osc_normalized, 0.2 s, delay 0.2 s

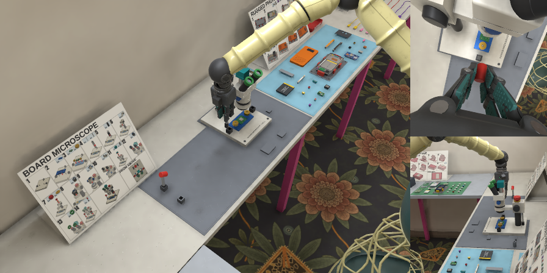R 816 -309 156, -8 -15 -99, -88 48 0, 18. Camera 677 793 1204, 13 -67 -73, -98 -20 0

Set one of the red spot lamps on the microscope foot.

[-0.008, -0.025, -0.059, 0.000, 0.000, 0.000, 0.80]
